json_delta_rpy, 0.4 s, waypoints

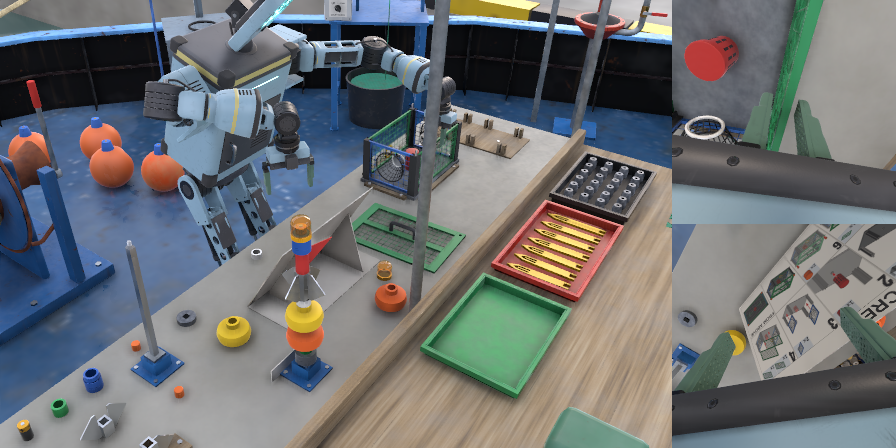R 470 -263 347, 0 1 -100, 56 83 1, 110. L 528 525 168, 0 0 -100, 100 -1 0, 24. Base. Camera 1479 -1434 1300, -48 66 -58, 81 59 0

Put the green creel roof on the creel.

{"right": {"position": {"x": -0.2, "y": -0.2, "z": -0.1}}, "left": {"position": {"x": 0.0, "y": 0.0, "z": 6.0}}, "base": {"forward": 0.0, "left": -0.1, "turn_left": 0.0}}
